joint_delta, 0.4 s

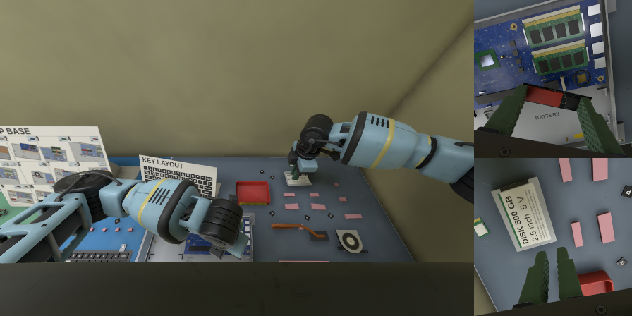R joints 101 42 -94 98 -100 80 -32, 501 -215 92, 0 0 -100, -100 1 0, 12. L joints 84 19 -94 126 60 -97 80, 273 32 61, 0 2 -100, -45 -89 -2, 60. Torso joints 440. Base. Head 0 50. Camera 172 0 585, 64 0 -77, 0 -100 0

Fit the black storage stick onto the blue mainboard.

R500500500499500500499500 L453652517578455512661498 B500500500 E500500
